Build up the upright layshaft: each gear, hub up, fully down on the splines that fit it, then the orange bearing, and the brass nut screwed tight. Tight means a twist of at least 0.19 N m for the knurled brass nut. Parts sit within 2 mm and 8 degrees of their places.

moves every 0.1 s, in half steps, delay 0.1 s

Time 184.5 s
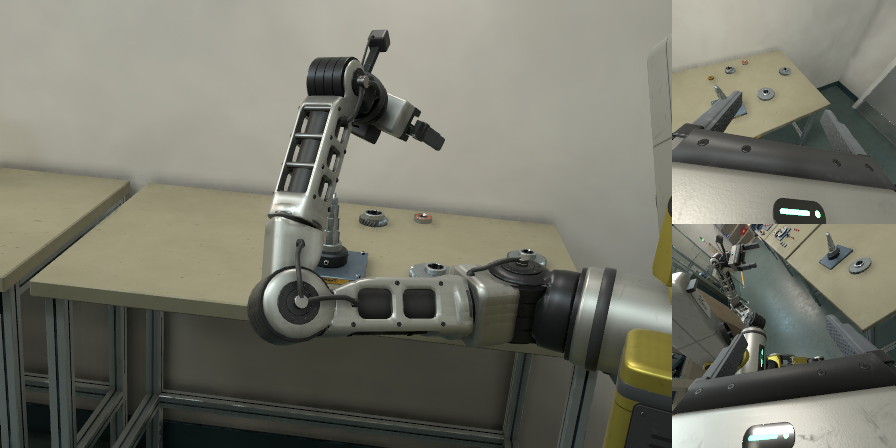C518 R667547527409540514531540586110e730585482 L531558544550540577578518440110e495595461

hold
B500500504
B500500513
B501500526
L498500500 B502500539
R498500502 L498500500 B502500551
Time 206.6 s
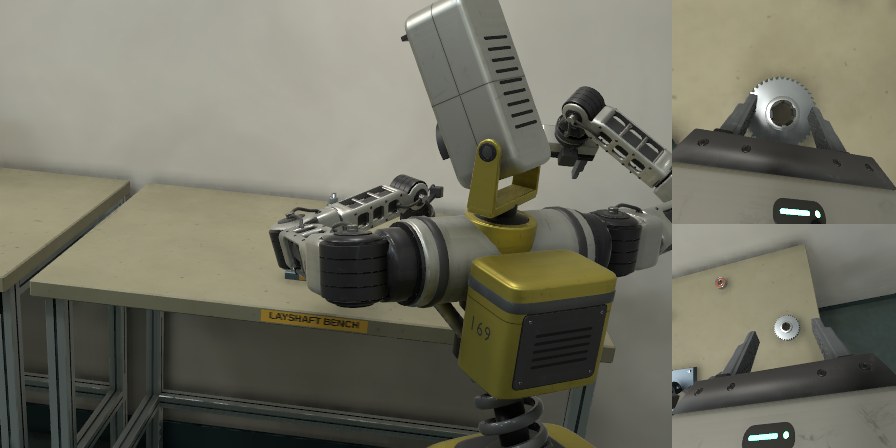C518 R623599659504576565600501494074e674596593 L566651641540583538568500427072e493616570

L500500500500500500460
L500500500500500500460
R500504502 L500496500500500500490
R497524514498500500500 L496476500500498500490
R494548526496500500500 L488450501500492500490
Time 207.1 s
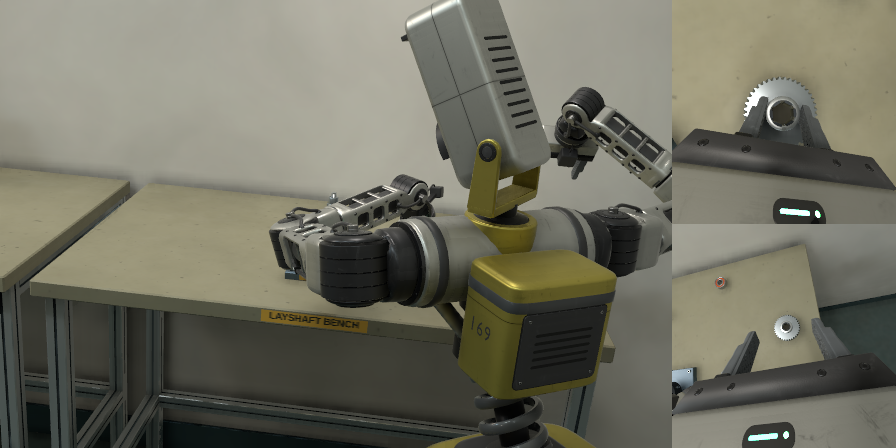C518 R623600659504576565600501494074e674596593 L566650641540583538568500427044e493616570

R491570537492498499500 L476418504502482498500
R493588544488498501493 L460402503502474500500
R491598543486496501500 L443400506502468500500
R491600541486496501500 L435402505500462500500e474454494
R491596537486498501500 L425408504500458500500
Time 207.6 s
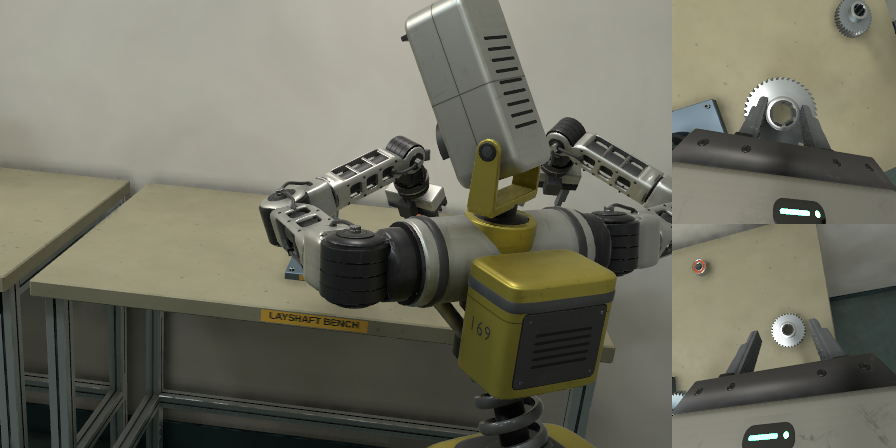C518 R621623670502583556600500496067e672600595 L555629642530584546583500444044e489605570

R494590530488498499500 L423412506502456498500
R497572518494498500500 L415416508502454500500
R499550508498498500503 L413420503502454500500
R500526500 L410424503502456500500
R500508500500500500496 L406434503500458500500
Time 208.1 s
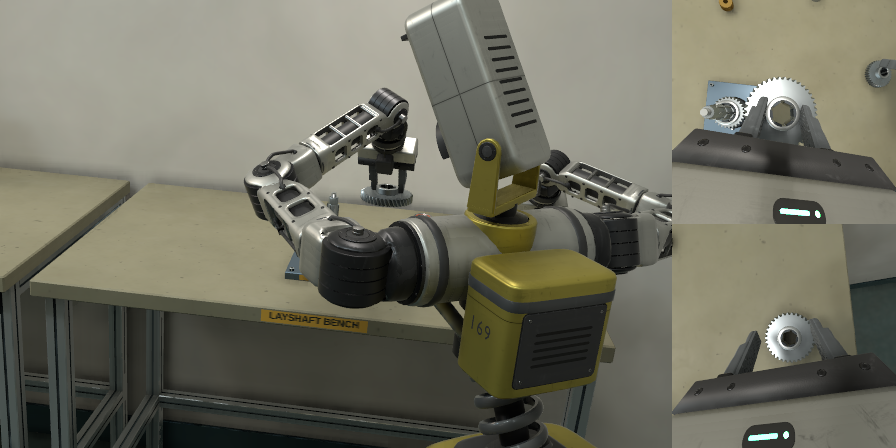C518 R620643676502587550600499497070e669605598 L533608644509584554599500484044e482593568

L408448503500464500500
R500498498 L416464502502470500500
L432488501502476500500
L450510500502484500500
L472528500500490500500
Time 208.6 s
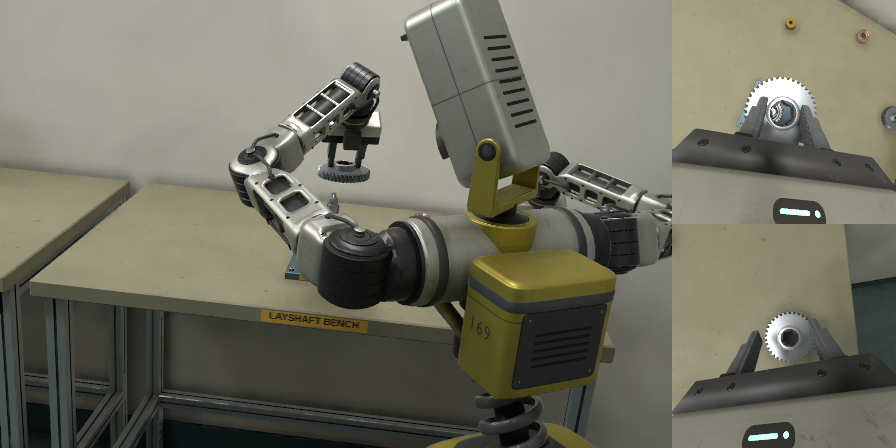C518 R619643676502587550600500497066e669605598 L510600645493584555599500513044e476586564

L488530499
L496516498
hold
hold
hold
hold
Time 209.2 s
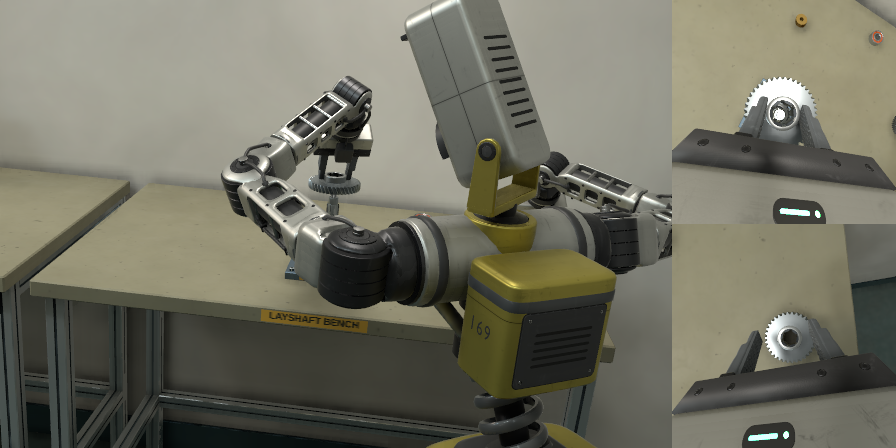C518 R619643676502587550600500497066e669605598 L507606645491584554599500516044e473590562

hold
L502492496
hold
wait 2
L500512496502498502500
L500530494
